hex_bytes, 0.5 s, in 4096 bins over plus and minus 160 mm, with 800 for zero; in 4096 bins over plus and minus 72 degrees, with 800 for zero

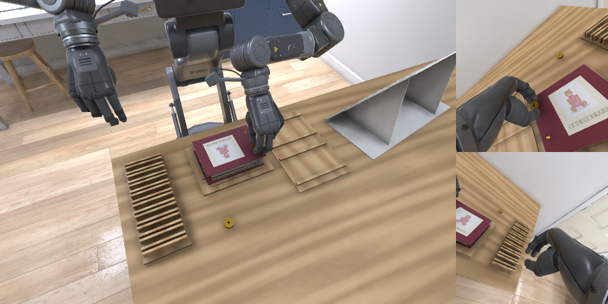R -241 358 387, 0 100 0, 32 0 -95, 10, tips 15 34 124, 24 59 125, 7 59 125, -10 40 66, -22 39 60. L 74 488 410, -1 100 1, -39 -1 92, 17, tips 15 -31 124, 24 -62 125, 7 -63 125, -10 -40 59, -21 -37 56. Base. Camera 556, 0 79 62, 100 0 0

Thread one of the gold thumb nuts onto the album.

8007FC7FE800800800E5D8008008008008008008008008008008008008008008007FC7FF83080F7FD807F9B80082280D8067E980D8027E380D8018018297FC7F3818800800800
